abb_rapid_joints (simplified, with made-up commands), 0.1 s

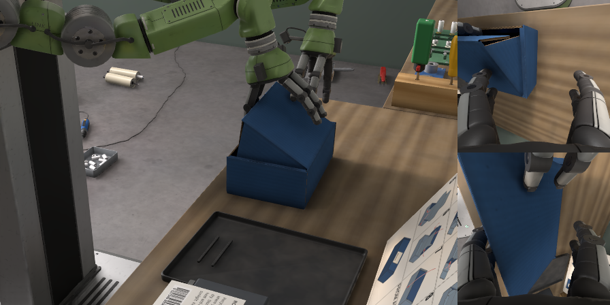R joints -35 -20 82 45 24 -110 69, 506 36 874, 34 -1 -94, 94 -1 34, 126, tips 18 -75 146, 18 74 147, -18 74 147, -18 -75 146. L joints 10 -11 82 32 70 -133 -46, 519 189 869, 0 -35 -94, 1 94 -35, 126, tips 19 74 147, 18 -77 146, -18 -74 146, -18 74 146. Torso joints 677. Base. Camera 835 -1090 1409, -33 82 -46, 93 38 1
T_ROB_R: MoveAbsJ [-34.8,-19.7,81.6,44.9,23.9,-110.1,69.4], v10, fine, tool0;
T_ROB_R: g_MoveTo 126.1;
T_ROB_R: Set_thumb [18.4,-75.2,145.8];
T_ROB_R: Set_index [18.4,74.0,147.0];
T_ROB_R: Set_middle [-18.4,73.6,146.9];
T_ROB_R: Set_ring [-18.4,-75.0,146.4];
T_ROB_L: MoveAbsJ [10.1,-11.4,81.7,32.2,69.8,-133.0,-46.5], v10, fine, tool0;
T_ROB_L: g_MoveTo 126.1;
T_ROB_L: Set_thumb [18.6,74.0,146.8];
T_ROB_L: Set_index [18.4,-76.6,145.6];
T_ROB_L: Set_middle [-18.4,-74.3,146.3];
T_ROB_L: Set_ring [-18.4,74.3,146.3];
Set_torso [677.3];
Set_base [0.0,0.0,0.0];

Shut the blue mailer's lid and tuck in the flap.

T_ROB_R: MoveAbsJ [-35.0,-20.2,82.0,45.2,24.0,-110.2,69.7], v20, fine, tool0;
T_ROB_R: Set_thumb [18.4,-72.3,146.6];
T_ROB_R: Set_index [18.4,73.8,147.1];
T_ROB_R: Set_middle [-18.4,73.6,147.0];
T_ROB_R: Set_ring [-18.4,-72.9,147.3];
T_ROB_L: MoveAbsJ [10.0,-13.9,80.3,34.7,67.9,-130.9,-48.7], v150, fine, tool0;
T_ROB_L: Set_thumb [18.6,73.9,146.9];
T_ROB_L: Set_index [18.4,-72.6,146.6];
T_ROB_L: Set_middle [-18.4,-74.2,146.3];
T_ROB_L: Set_ring [-18.4,74.0,146.1];
Set_base [-0.1,0.1,0.0];
